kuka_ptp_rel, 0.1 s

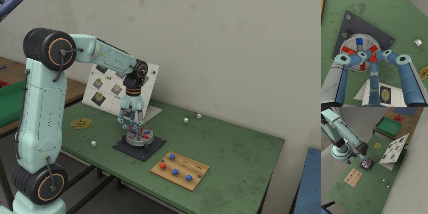R joints 8 -1 108 5 66 -96, 370 -37 943, -8 6 -100, 7 100 5, 14, tips 0 -16 146, 11 6 145, -14 8 146. Torso joints 125. Base. Camera -375 -585 1523, 78 43 -47, 49 -87 2

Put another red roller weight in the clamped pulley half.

PTP_REL {A1 -0.07, A2 0.14, A3 -0.09, A4 -0.01, A5 -0.04, A6 0.07}
GRIP(10.9)
